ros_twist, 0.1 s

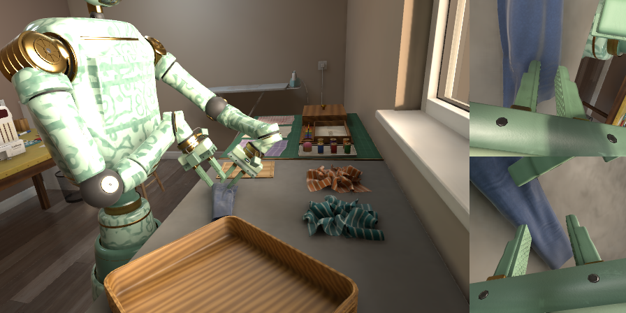R 347 21 86, 51 8 -86, 86 -2 51, 42. L 361 82 47, -66 -22 -72, -73 -1 68, 18. Base. Camera 670 -792 454, -28 90 -33, 96 27 -8

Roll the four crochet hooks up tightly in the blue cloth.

right_twist: {linear: {x: 0.008, y: -0.039, z: 0.013}, angular: {x: 0.03, y: 0.13, z: 0.00}}
right_gripper: {position: 0.042}
left_twist: {linear: {x: 0.008, y: 0.008, z: 0.014}, angular: {x: 0.02, y: -0.09, z: -0.05}}
left_gripper: {position: 0.022}
cmd_vel: {linear: {x: 0.000, y: 0.000}, angular: {z: 0.00}}
